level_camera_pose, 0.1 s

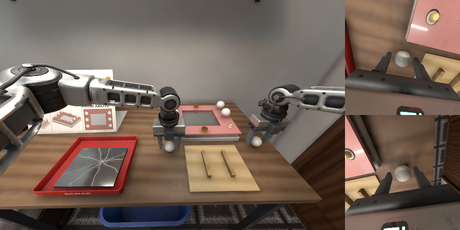R 357 370 335, 0 100 0, 100 0 2, 58. L -12 370 308, 0 100 0, 100 0 2, 58. Base. Head 6 36. Camera 1177, 0 58 81, 100 0 0
R589593334500600500600500502058 L497593327500600500600500502058 B500500500 E500500

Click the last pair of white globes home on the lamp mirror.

R589596334500600500600500502058 L497596327500600500600500502058
